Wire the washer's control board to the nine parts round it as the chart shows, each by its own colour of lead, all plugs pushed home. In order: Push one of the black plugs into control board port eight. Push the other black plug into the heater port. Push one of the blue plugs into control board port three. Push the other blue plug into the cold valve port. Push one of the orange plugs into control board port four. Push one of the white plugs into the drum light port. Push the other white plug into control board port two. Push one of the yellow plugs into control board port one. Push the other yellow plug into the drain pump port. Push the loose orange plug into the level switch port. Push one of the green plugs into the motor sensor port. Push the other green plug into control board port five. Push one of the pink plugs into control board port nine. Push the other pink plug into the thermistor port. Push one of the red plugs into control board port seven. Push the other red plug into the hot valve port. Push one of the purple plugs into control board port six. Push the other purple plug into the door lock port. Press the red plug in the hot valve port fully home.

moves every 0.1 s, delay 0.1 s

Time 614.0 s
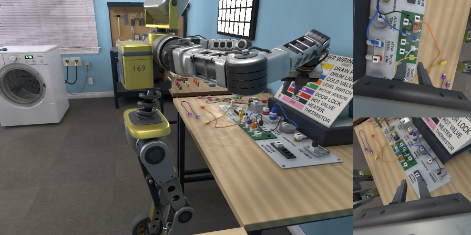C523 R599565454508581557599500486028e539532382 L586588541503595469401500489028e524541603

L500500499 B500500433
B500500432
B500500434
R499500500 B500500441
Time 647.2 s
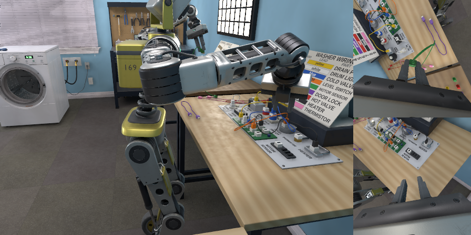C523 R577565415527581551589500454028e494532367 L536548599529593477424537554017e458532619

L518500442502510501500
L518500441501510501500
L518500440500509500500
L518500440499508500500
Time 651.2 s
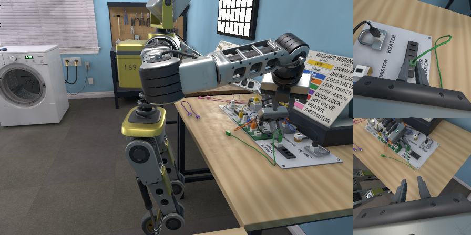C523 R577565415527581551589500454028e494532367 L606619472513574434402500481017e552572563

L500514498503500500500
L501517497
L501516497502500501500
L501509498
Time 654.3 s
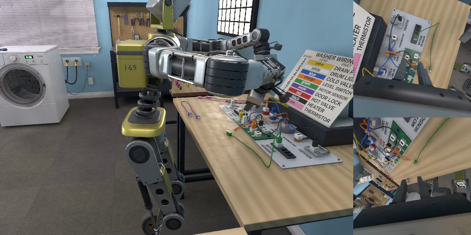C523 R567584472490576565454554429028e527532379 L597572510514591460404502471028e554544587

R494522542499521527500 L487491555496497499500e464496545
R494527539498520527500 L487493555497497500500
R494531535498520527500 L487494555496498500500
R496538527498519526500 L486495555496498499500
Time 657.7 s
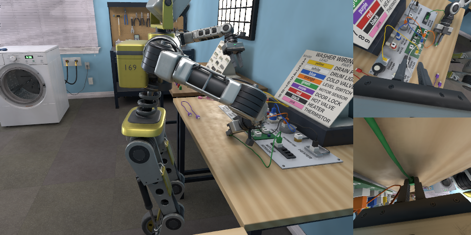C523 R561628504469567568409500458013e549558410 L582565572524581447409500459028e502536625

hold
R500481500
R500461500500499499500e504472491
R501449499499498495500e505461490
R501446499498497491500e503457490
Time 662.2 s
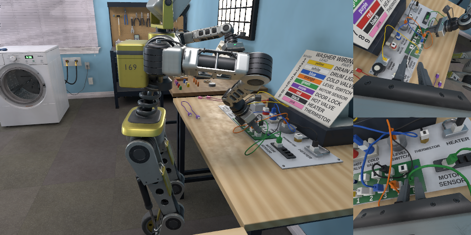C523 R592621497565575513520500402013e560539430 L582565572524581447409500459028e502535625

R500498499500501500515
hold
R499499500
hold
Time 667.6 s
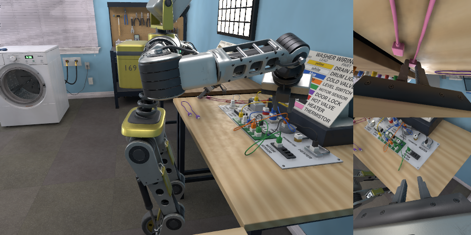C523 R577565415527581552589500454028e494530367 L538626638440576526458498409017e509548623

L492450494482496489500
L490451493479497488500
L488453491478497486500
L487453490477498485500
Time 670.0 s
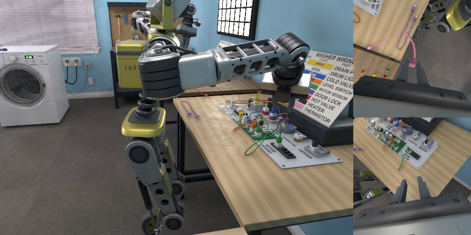C523 R577565415527581552589500454028e494530367 L511549612485597479410478462017e450509610

L525504443489517498500e528500516
L525505443486515497500
L524505442485513496500
L522505440484510496500
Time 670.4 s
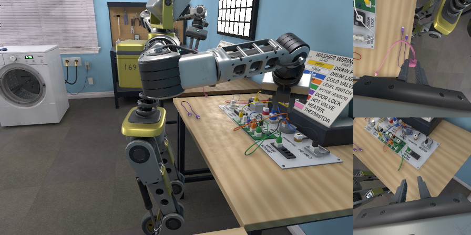C523 R577565415527581552589500454028e494529367 L522550588481594470403478491017e462508617

L520505440483508496500
L520506440482506496500
L520506439482504496500
L519505438483501497500
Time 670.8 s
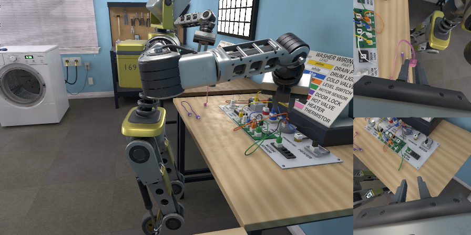C523 R577565415527581552589500454028e494529367 L531553562481586452402484509017e480519624

L518504438485499497500
L517503438486498498500
L517502438488496499500
L517501438490495500500
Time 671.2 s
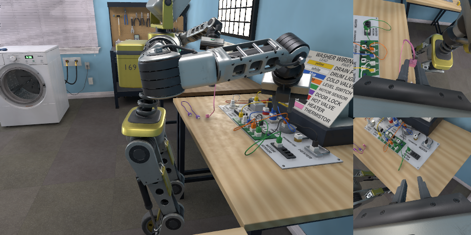C523 R577565415527581552589500454028e494529367 L539555536484574434401490513017e506541624

L518500438492494501500
L522504442495492502500
L528511449498490503500
L539520469502490504500
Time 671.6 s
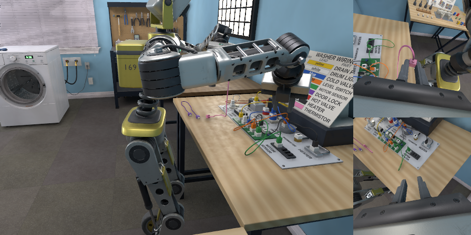C523 R577565415527581552589500454028e494529367 L547556510489566426401490506017e531556609

L550526489504490505500
L557526502506491503500
L559524506507492501500e513498487
L560523505507493500500e515497485
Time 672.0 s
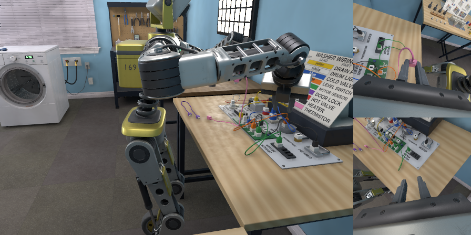C523 R577565415527581552589500454028e494529367 L567566502495569428402484492017e540560600

L560524504505495498500e514500483
L557529504501496495500
L551536504498497493500
L537546503496497491500
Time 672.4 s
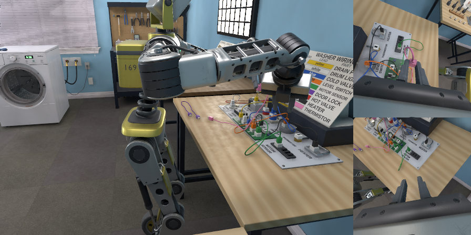C523 R577565415527581552589500454028e494529367 L592576504502573432402487484017e546560593

L524555502496497491500
L512560502496498493500
L505560501497498495500
L501556501
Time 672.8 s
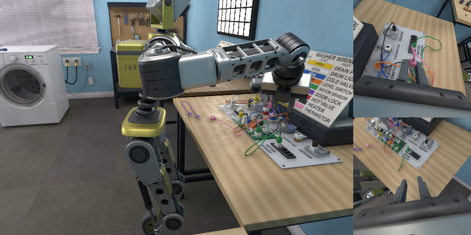C523 R577565415527581552589500454028e494529367 L603598505512568428402498482017e541571590

L500546501
L500527500
L499510500500500500500
hold
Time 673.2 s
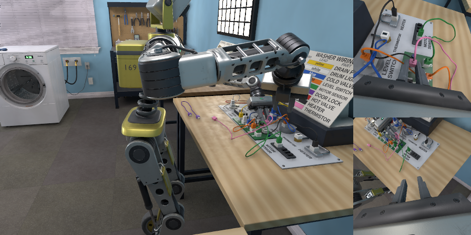C523 R577565415527581552589500454028e494529367 L603617505514567427402500481017e537578588

hold
hold
hold
hold
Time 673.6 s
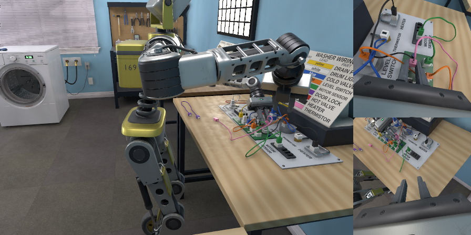C523 R577565415527581552589500454028e494529367 L603617505514567427402500481017e537578588

hold
L501502500
L501504499
L500505499
L499506499
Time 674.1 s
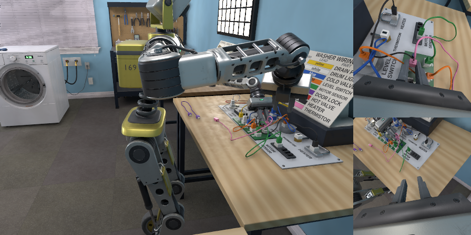C523 R577565415527581552589500454028e494529367 L604618505514567427402500481017e537579587

L500507499e501499500
L500509498501500500500
L500512497502500500500
L500515496503500501500
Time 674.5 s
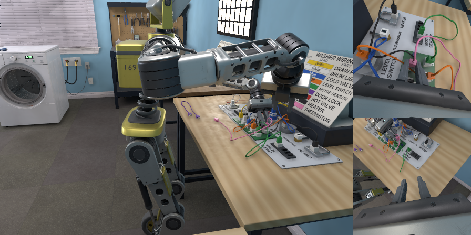C523 R577565415527581552589500454028e494529367 L603619505514567427402500481017e537578587

L501514496502500501500
L500510497
L500504498499500500500
L500499500498500500500
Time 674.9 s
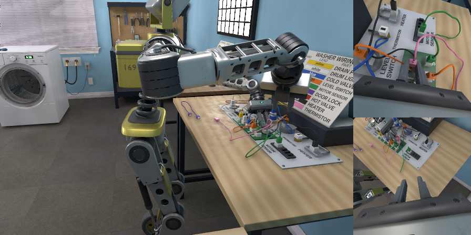C523 R577565415527581552589500454028e494529367 L603621505514569429402501481017e538578587

L500498500498500500500
hold
hold
hold
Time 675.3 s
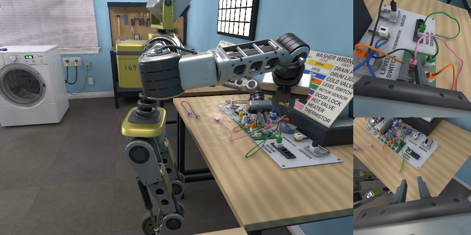C523 R577565415527581552589500454028e494530367 L603621505514568428402500481017e537579587

L500499500499500500511
hold
hold
hold
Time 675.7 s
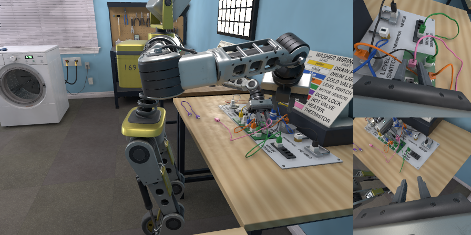C523 R577565415527581552589500454028e494529367 L603621505514567427402500481028e537579587

hold
L498491509511500502500
L496482519523500505500
L497480521527500505500
L497483517526500505500
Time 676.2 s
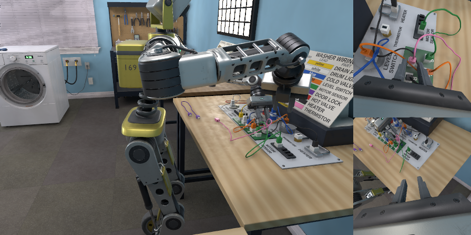C523 R577565415527581552589500454028e494529367 L603617509512578439402500481028e541573589

L498475510516500503500
L500466503506500501500
L500462501
L500462500
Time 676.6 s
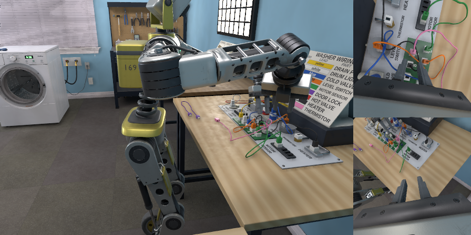C523 R577565415527581552589500454028e494529367 L602606514508591460402500480028e547564588

L500463500
L500465500
L500478500
hold
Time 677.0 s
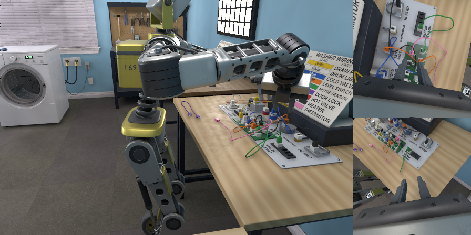C523 R577565415527581552589500454028e494529367 L602589514508591460402500480028e550557588

R500500500
hold
hold
hold
B500500495
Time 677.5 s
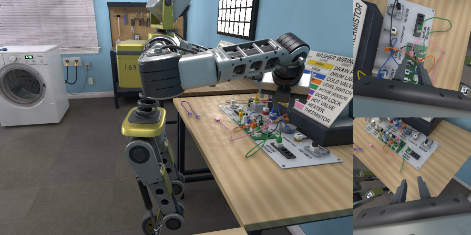C523 R577565415527581552589500454028e494529367 L602588514508591460402500480028e551557588

B500500482
L500500499 B500500464
R499500498 B500500450
L500500498500501500500 B500500444
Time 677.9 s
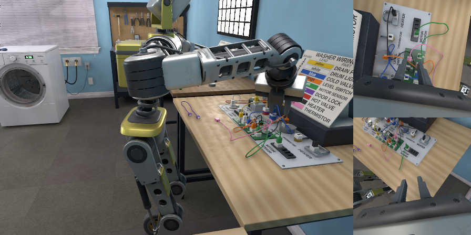C523 R571565408531581549585500447028e487529366 L603588504505591460401500488028e555557583

B500500447
B500500458
L500500501 B500500475
R501500501
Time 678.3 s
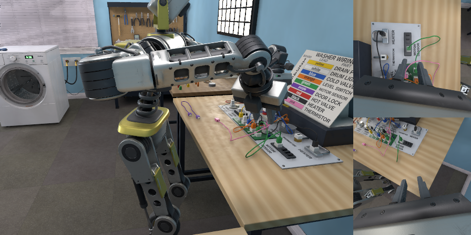C523 R557565394538581545576500435028e466530366 L602588485499591459400500503028e568557569

R501500502 L500500502500499500500
hold
hold
hold
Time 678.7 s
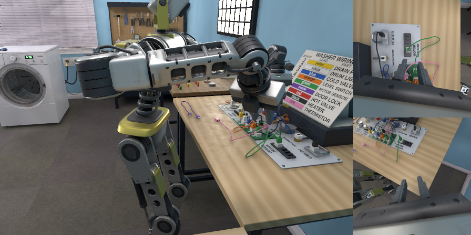C523 R556565395538581544576500435028e464530366 L602588485499591460400500503028e569557568

L495500506509501502500
L489500513519502504500
L484500518525504506500
L480501523528506508500e509480480
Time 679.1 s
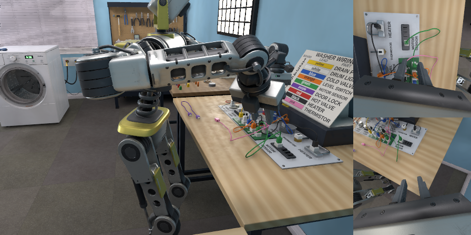C523 R556565395538581544576500435028e464530366 L599588489494597477400495505028e571554565

L477500526528506510500e509472483
L475500528528503512500e508469483
L475501530528499513500e505472486
L474501532528495512500e504475486
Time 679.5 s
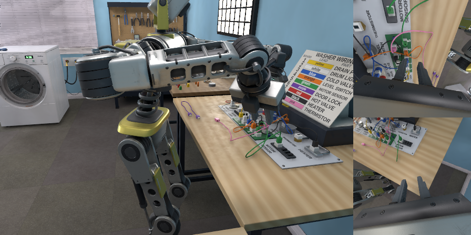C523 R556565394538581544576500435028e464530366 L589588500478596520403477505028e574543558

L471502535528492510500e502478493
Re500501500 L468503537527489506500e500478499
L464505540524488499500e498472508
L462508543520488492500e496469515
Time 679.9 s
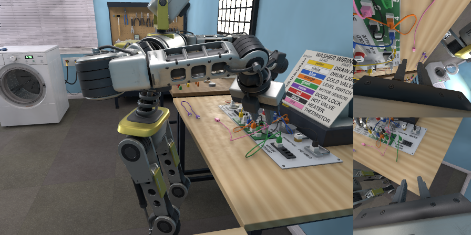C523 R556565394538581544576500435028e464530366 L575589516463577552407469480028e575533555

L462514544515491487500e495479521
L464521542510496485500e495492524
L471534533509499488500e499510509
L479545522510500493500
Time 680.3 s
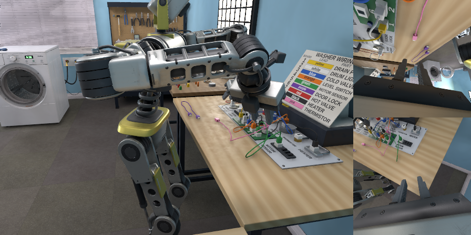C523 R556565395538581544576500435028e464530366 L560597535471571564406493465028e573524563

L488549511507500497500
Re500500499 L495544503e502533491
L499527501
L500509500
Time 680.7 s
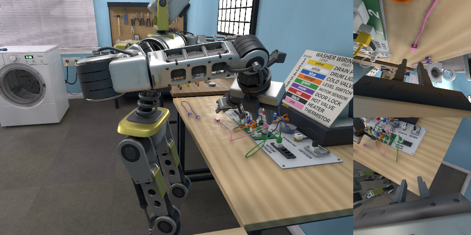C523 R556565394538581544576500435028e464530366 L555616539473566570406500465028e575536559

hold
hold
hold
hold
L497511507
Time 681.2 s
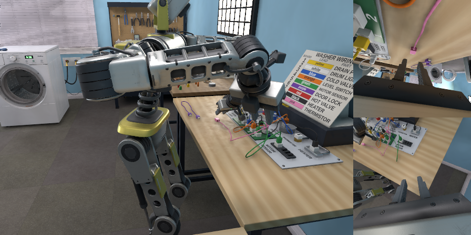C523 R556565394538581544576500435028e464530366 L555617539474567569406500465028e575538559

L495523513
L495525513
L497520509
L498513505
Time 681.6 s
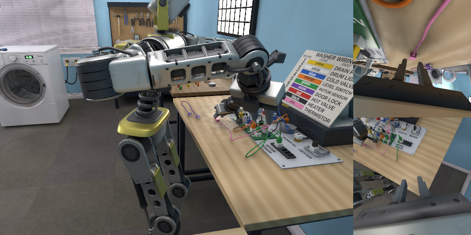C523 R556565395538581544576500435028e464530366 L554625543474567569406500465028e574542561

L499507502
hold
L500500500
L500500500500500500472
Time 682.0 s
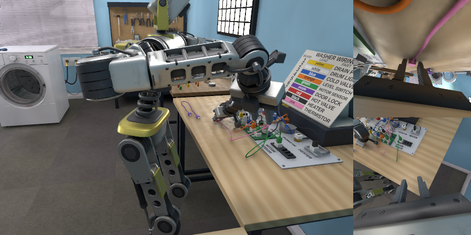C523 R556565394538581544576500435028e464530366 L553628545474567569406500465028e574545561

hold
hold
hold
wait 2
L500482500
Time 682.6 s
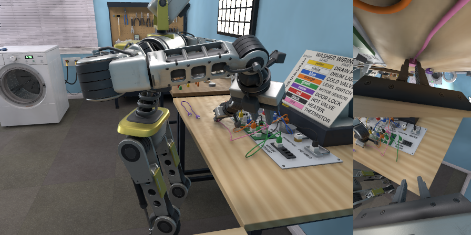C523 R556565394538581544576500435028e464530366 L553628545474567570406500465017e574545561

L501463500
L502452499497500499500e499465516
L503448498494500498500
L508447494490500498500
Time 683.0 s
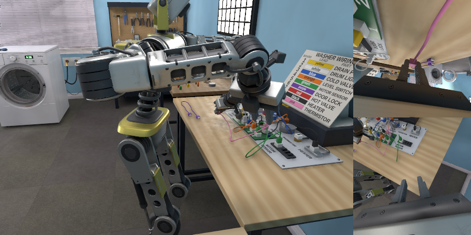C523 R556565394538581544576500435028e464530366 L554615544474569568406500465017e573535565

L514450490486500498500
L522456485483501497500
L529464479481501496500
L536472474479501495500
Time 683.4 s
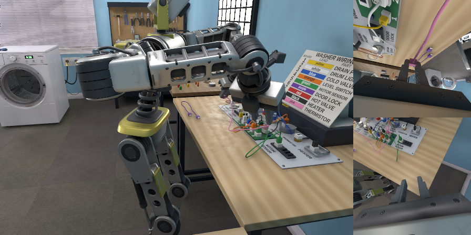C523 R556565395538581544576500435028e464530366 L560593540478582552406497466017e568521578

L541479471479501494500e493491510
L544486469479501494500e497495504
L546490468479502494500e500501500
L547494468480502494500e502504498
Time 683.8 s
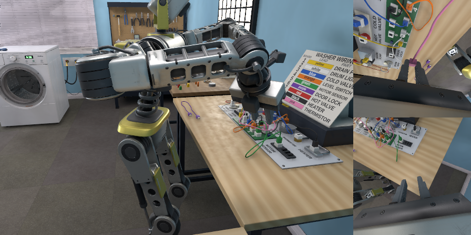C523 R556565394538581544576500435028e464530366 L577583528486596524405494469017e565517583

L547497467480501494500
L547500466480501494500
L547502466479502494500
L547505466479502494500e507514490
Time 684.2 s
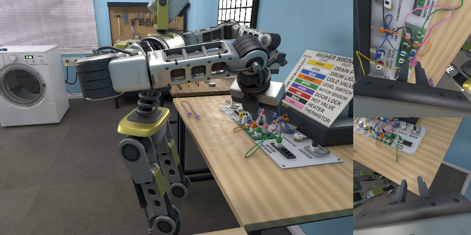C523 R556565394538581544576500435028e464530366 L597581513495600495404493474017e567520580

L546508466479501493500
L545513468479501493500
L542518469479501493500
L538526472479501492500
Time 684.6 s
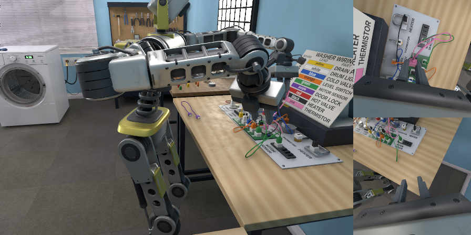C523 R556565394538581544576500435028e464530366 L618584499503593464403495478017e570528575

L532534477479501492500
L522544484483500494500e499538492
L513550491488500496500e496537492
L505550495493500497500e496532491
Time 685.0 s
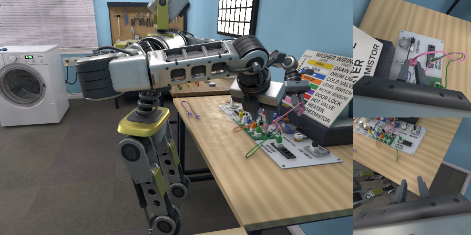C523 R556565394538581544576500435028e464530366 L632598489511578439402499481017e572544570

L501544498
L500526500
L499509500
hold
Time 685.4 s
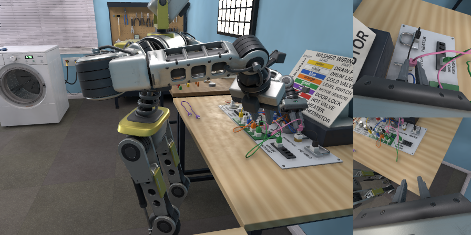C523 R556565394538581544576500435028e464530366 L633615488513574434402500481017e570555566

hold
hold
hold
hold
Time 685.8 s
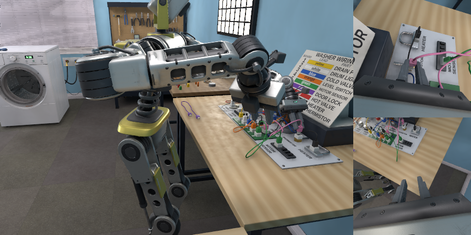C523 R556565394538581544576500435028e464530366 L633615488513574434402500481017e570555566

L501502500
L501505499
L500506499
L500506500
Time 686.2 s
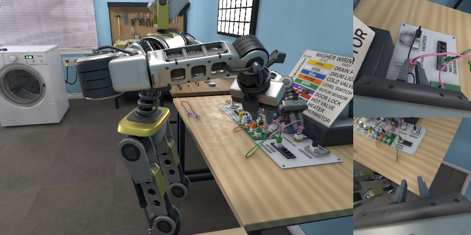C523 R556565394538581544576500435028e464530366 L633616488513574434402500481017e570555565

L500507499501499500500
L500509499
L500511498502500501500
L500514497503501501500
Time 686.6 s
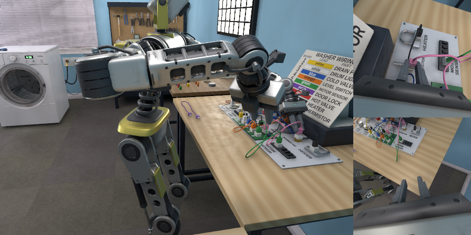C523 R556565395538581544576500435028e464530366 L634618488514574435402501480017e570556564

L500514497
hold
L499508499500500500500
L499503501499500500500
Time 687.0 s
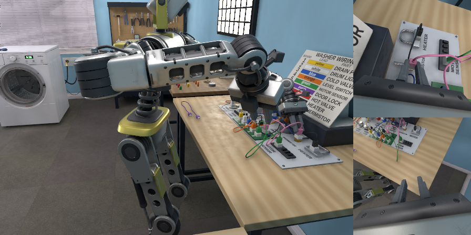C523 R556564395538581544576500435028e464530366 L634618488513575435402500481017e570556563

L499502501
hold
hold
hold
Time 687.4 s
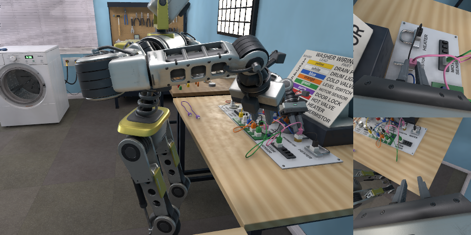C523 R556565394538581544576500435028e464530366 L634618488513574434402500481017e570557564

L500506499501499501500
L500509498502498501500
L500514497503500501500
L500517496503503501500
